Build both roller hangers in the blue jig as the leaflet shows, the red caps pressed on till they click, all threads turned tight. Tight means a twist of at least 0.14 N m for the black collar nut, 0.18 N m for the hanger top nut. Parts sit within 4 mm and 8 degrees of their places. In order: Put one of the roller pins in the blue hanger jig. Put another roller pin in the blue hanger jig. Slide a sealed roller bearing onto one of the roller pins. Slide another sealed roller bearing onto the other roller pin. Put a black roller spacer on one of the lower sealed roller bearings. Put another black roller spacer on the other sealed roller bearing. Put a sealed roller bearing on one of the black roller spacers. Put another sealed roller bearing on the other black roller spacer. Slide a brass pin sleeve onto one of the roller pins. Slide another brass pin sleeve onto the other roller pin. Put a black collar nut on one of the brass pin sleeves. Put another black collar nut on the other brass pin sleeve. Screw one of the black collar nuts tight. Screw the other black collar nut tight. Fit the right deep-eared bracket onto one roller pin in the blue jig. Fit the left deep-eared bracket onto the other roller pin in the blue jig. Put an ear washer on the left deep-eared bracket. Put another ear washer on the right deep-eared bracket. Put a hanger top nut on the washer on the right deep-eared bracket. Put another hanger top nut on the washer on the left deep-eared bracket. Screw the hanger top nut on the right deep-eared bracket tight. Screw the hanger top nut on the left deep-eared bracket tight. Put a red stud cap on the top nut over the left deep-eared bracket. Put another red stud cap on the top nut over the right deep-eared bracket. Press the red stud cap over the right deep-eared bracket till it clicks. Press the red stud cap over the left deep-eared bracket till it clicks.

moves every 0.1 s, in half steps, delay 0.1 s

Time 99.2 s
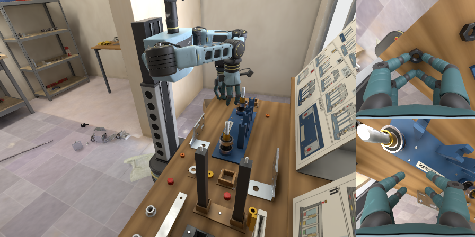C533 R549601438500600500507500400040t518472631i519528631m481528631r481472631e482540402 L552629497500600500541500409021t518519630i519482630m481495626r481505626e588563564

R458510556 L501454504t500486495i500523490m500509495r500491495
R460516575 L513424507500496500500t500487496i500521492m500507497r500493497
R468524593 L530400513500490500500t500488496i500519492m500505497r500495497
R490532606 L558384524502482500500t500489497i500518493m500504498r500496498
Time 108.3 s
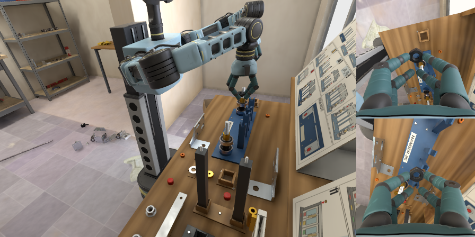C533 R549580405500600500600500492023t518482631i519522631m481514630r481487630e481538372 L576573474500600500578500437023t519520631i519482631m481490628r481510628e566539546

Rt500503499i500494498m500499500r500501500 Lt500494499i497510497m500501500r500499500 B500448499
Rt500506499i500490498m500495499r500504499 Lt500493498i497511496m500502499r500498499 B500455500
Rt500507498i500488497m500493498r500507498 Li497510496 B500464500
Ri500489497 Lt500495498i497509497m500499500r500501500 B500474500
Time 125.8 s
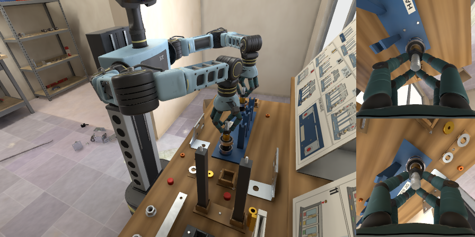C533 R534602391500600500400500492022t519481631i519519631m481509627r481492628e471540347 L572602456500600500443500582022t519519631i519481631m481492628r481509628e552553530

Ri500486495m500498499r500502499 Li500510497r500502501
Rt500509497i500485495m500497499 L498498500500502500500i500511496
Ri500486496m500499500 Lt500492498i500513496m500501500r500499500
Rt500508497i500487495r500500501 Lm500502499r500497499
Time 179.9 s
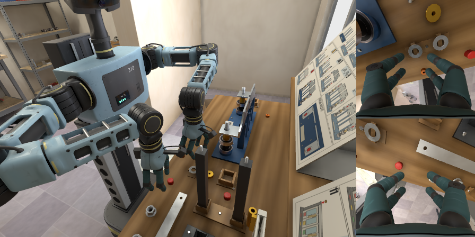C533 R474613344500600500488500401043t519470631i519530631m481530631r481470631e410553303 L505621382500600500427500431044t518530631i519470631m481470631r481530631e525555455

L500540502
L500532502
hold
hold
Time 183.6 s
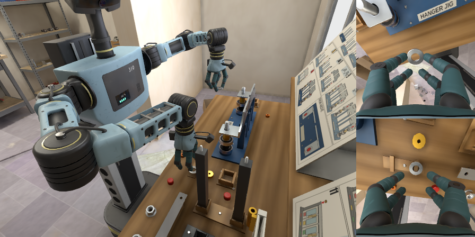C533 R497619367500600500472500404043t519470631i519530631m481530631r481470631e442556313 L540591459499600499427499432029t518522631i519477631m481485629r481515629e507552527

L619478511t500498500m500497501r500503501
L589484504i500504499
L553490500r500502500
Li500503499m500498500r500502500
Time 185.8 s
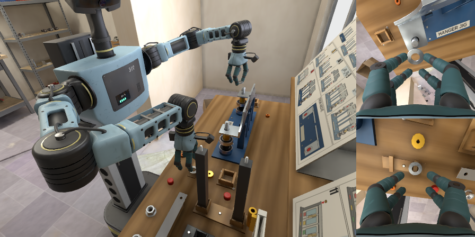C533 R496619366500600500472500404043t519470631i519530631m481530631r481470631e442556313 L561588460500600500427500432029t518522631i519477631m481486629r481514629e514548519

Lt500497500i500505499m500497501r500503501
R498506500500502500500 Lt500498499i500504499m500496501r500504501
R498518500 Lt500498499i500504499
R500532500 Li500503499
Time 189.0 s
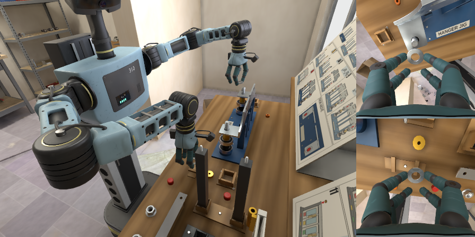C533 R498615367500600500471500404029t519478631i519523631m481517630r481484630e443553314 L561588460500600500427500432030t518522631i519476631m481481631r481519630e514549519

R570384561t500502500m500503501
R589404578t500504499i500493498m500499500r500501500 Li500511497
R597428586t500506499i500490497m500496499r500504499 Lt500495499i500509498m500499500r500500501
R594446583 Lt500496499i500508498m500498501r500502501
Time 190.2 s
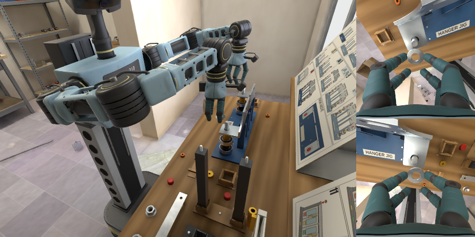C533 R524588389500600500471500404029t519478631i519523631m481519630r481482630e465542340 L561588460500600500427500432030t518522631i519477631m481482630r481518630e514549519

Rt500505499i500491498m500497499r500503499 Lm500501500
Rt500507498i500488497m500494498r500506498 Lt500496499i500506498r500499499
Ri500489497 Li500507498m500502499r500498499
Rt500506499i500491498m500498500r500502500
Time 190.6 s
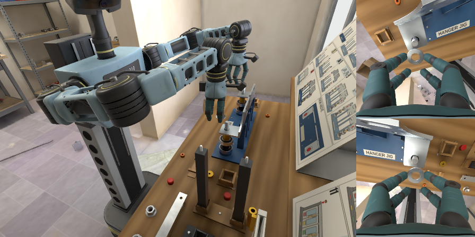C533 R524588389500600500471500404028t519478631i519523631m481518630r481483630e465542340 L561588460500600500427500432029t518522631i519477631m481483630r481518630e514549519

Rt500504499i500493498m500502501r500498501 Lt500495499
Ri500494498m500503501r500497501 Li500508498m500501500r500499500
R505502497t500503499i500495499m500504501r500496501 L503502495m500501500r500499500
R517510496i500496499m500504501r500496501 L511508486
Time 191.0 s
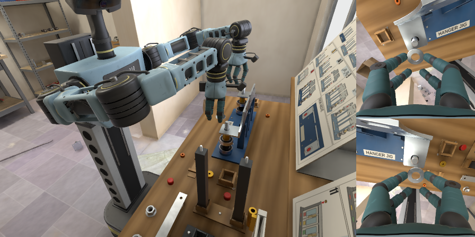C533 R524588389500600500471500404029t519478631i519523631m481517630r481484630e465542340 L561588460500600500427500432029t518522631i519477631m481484629r481516629e514549519

R526516494t500502500 L517514479i500507498
R528520492t500503499i500494498m500501500r500499500 L519520478t500496499m500499500r500501500
R522520493t500504499i500492498m500498499r500502499 L514520483i500506499r500502501
R513520495t500505499m500497499r500503499 L507518489t500497500i500505499m500498501
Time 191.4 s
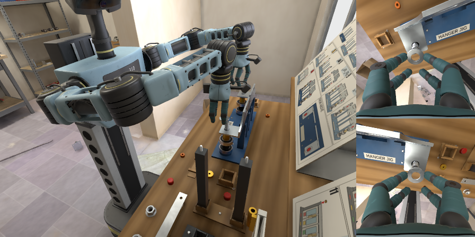C533 R527590388500600500471500404029t519478631i519523631m481520631r481481631e467543342 L563590458500600500427500432029t518522631i519477631m481485629r481515629e516549516

R505514497t500506499i500491498m500496499r500504499 L501512494
R498508500i500490497m500496499r500504499 Lt500497499
Ri500491498m500498500r500502500 Li500505499m500499500r500501500
Rt500504498i500493498m500501500r500499500 Lt500498499i500504499m500498500r500502500
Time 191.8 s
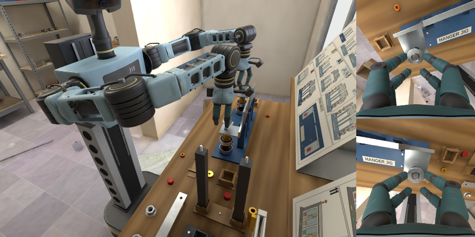C533 R530593388500600500471500404028t519478631i519523631m481517630r481484630e467544343 L565593457500600500427500432029t518522632i519477631m481483630r481517630e517549515

Rt500504499i500494499m500503501r500497501
Rt500503499i500495499m500504501r500496501 Lt500497499i500505499m500501500r500499500
Rt500502500i500496500m500502501r500498501
Rt500501500i500498500m500499500r500501500 Lt500499500i500502500m500501500r500499500
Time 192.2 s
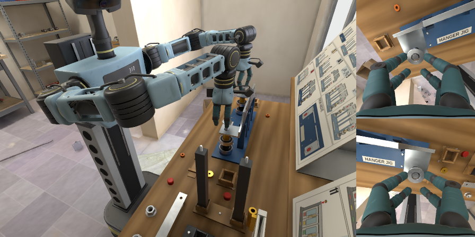C533 R530593388500600500471500404029t519478631i519523631m481517630r481483630e467544343 L565593457500600500427500432030t518522631i519477631m481481630r481519630e517549515

Rt500499500i500501500 Lt500501500i500499500m500498500r500502500
Rt500497499i500503499m500501499r500499499 Lt500504500i500497500m500496500r500504500
Rt500495500i500505500m500504500r500496500 Lt500506500i500495500m500494500r500506500
Rt500495500i500505500m500508501r500491501 Lm500492501r500508501
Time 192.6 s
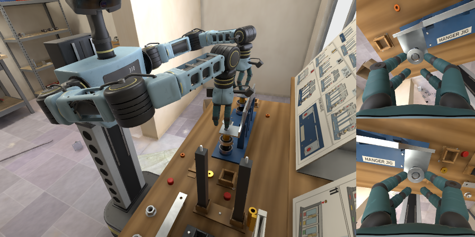C533 R530593388500600500471500404032t519476631i519525632m481518630r481483630e467544343 L565593457500600500427500432033t518524631i519475632m481481630r481519630e517549515

Rt500497500i500502500m500508501r500491501 Lt500502500i500498500m500493501
Lr500505501
Rm500504501 Lm500497500r500503500
Rr500498500
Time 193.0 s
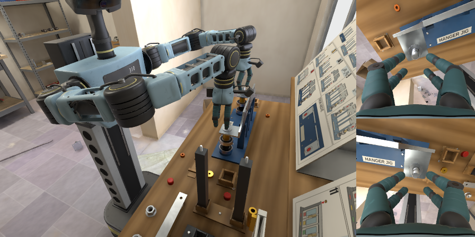C533 R530593388500600500471500404040t519472631i519528631m481526631r481474631e467544343 L565593457500600500427500432040t518528631i519472632m481474631r481526631e517549515

hold
Rm500501500
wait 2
R494482499 L493478496500498500500
R487470495500504500500 L482460490500494500500
R458470484500514500500 L449462464500482500500e501482496
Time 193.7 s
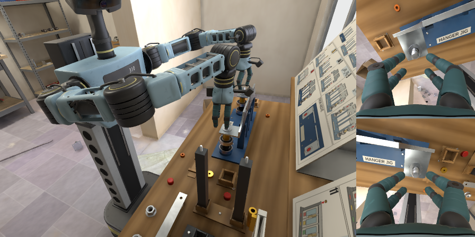C533 R530592388500600500471500404040t519472631i519528631m481528631r481473631e467544343 L565591456500600500427500431040t518528631i519472632m481472631r481528631e517549515

R425484470500524500500 L412480437500470500500
R393502457500536500500 L381504413500456500500
R374520448500548500500 L362520403500444500500
R367534447501558502500 L356530397500436500500
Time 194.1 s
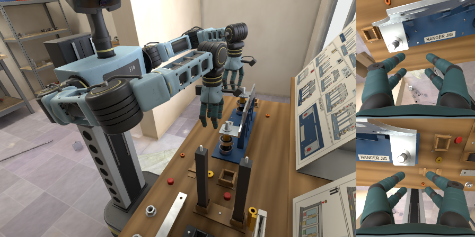C533 R521589384501600500460500408040t519472631i519528631m481528631r481473631e462542334 L554588448501600500437500422040t518528631i519472632m481472631r481528631e517547514

R364544448501564502500e414510408 L354534396500430502500e528492449
R368558449501564504500 L352534396500430502500e534484432
R377570453501562504500 L353534398500432502500e536480414
R398582462501554504500 L357532401498440501500
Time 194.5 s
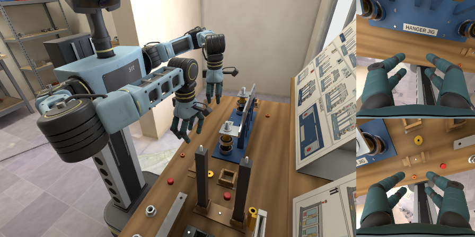C533 R500596376502600500433501426040t519472631i519528631m481528631r481473631e448544319 L531593432501600500470501405040t518528631i519472632m481472631r481528631e521546507

R422586472500544502500 L369532410498448501500
R451578482500530502500 L392526426498462501500
R471562491500520502500 L418520444497474503500
R486538497 L450512468
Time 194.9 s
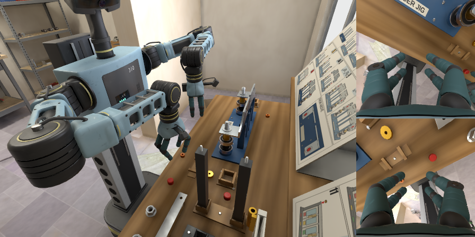C533 R485610370501600500415501448040t519472631i519528631m481528631r481473631e438549311 L508599416501600501501501400040t518528631i519472632m481472631r481528631e526543491

hold
hold
L496500499500498500500
hold
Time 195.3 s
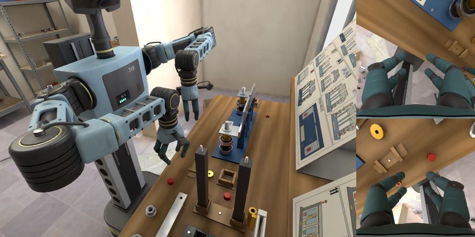C533 R484614370500600500413500450040t519472631i519528631m481528631r481473631e437551311 L503600413500600500506500400040t518528631i519472632m481472631r481528631e527543486

hold
hold
L498498501 B500497500
B500489500
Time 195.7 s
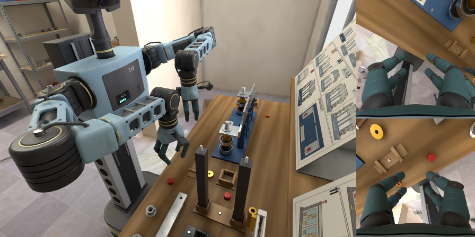C533 R484614370500600500413500450040t519472631i519528631m481528631r481473631e437551311 L503600413500600500506500400040t518528631i519472632m481472631r481528631e527543485

B500477500
B500465500
B501455500
B501447501
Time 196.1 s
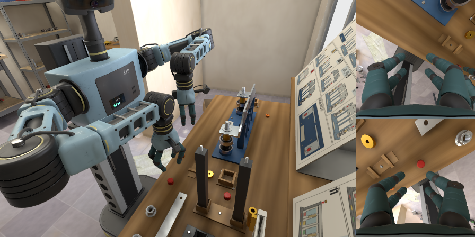C533 R479614360500600500413500450040t519472631i519528631m481528631r481473631e433551302 L498600403500600500506500400040t518528631i519472632m481472631r481528631e523543477

B501442501
B500439500
B500439500
B500442501
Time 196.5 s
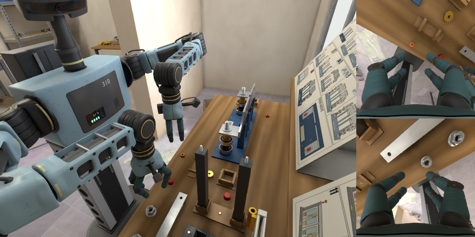C533 R469614340500600500413500450040t519472631i519528631m481528631r481473631e422551280 L488600383500600500506500400040t518528631i519472632m481472631r481528631e512543455

B501447501
B501454500
B500463500
B500474500
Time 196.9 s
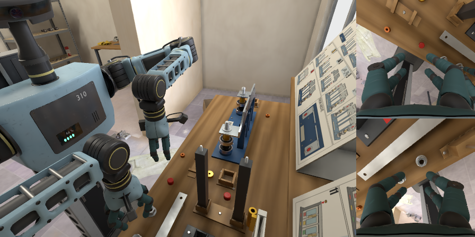C533 R458614316500600500413500450040t519472631i519528631m481528631r481473631e412551259 L476600359500600501506500400040t518528631i519472632m481472631r481528631e501543434

B500487500
hold
hold
hold
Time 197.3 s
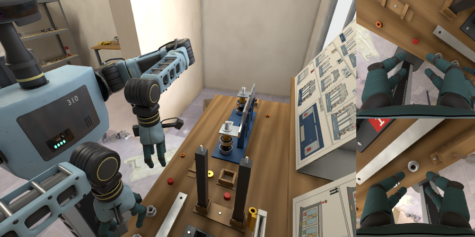C533 R455614312500600500413500450040t519472631i519528631m481528631r481473631e409551253 L474600355500600500506500400040t518528631i519472632m481472631r481528631e498543428

hold
R497500497
hold
hold
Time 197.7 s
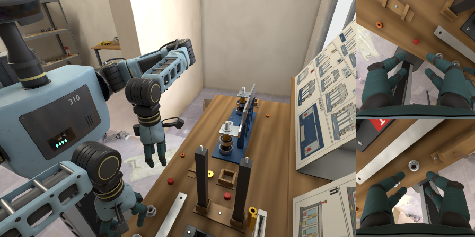C533 R456614313500600500413500450040t519472631i519528631m481528631r481473631e409551253 L474600355500600500506500400040t518528631i519472632m481472631r481528631e498543428

hold
R499520504t500503500i500495499m500495499r500504500
R501542504500502500500t500506499i500490498m500490498r500509499
R503562505t500501500i500499500m500499500r500500501
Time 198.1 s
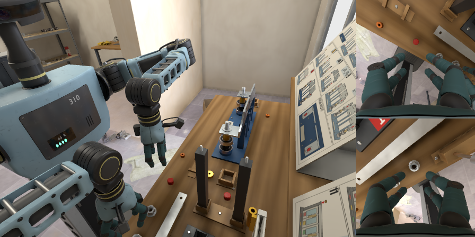C533 R456616313500600500413500450037t519473631i519526631m481526631r481474631e409551253 L474600356500600500506500400040t518528631i519472632m481472631r481528631e498543428

R503572505i500503500m500503500
R499564504m500505501r500495501
R499548504
R498528501t500499500
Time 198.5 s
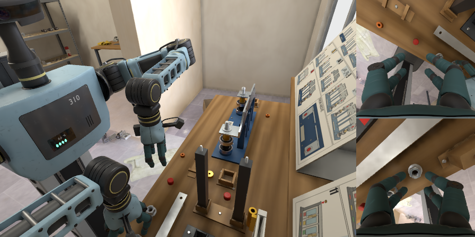C533 R456626313499600500413500451037t519474631i519527631m481526631r481474631e411556254 L474600355500600500506500400040t518528631i519472632m481472631r481528631e498543428

R498512501
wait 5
R500498502
hold
hold
R500500502
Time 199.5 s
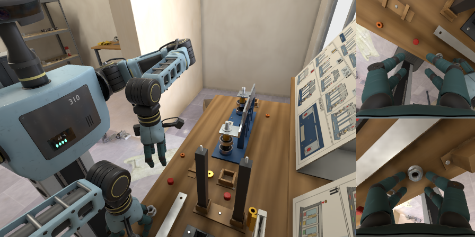C533 R456629314500600500413500451038t519473631i519527631m481527631r481473631e411558254 L474600355500600500506500400040t518528631i519472632m481472631r481528631e498543428

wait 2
R498500500t500511500i500489500m500489500r500511500 Lt500499500i500501499m500501500r500499500
R500500498t500507498i500490498m500489497r500512497
Rt500503500i500497500m500496500r500505499 Li500501500
Rt500504500i500496500m500496500r500504500
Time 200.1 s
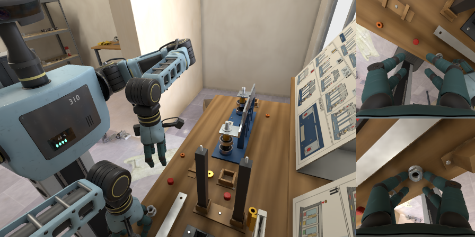C533 R456629314500600500413500451028t519478631i519523631m481523631r481477632e411558254 L474600355500600500506500400039t518528631i519472631m481472631r481528631e498543428

Rt500502501
Rt500504501i500497501
R498500500t500505498i500491497m500491497r500509497
Rt500515493i500477489m500478489r500522489
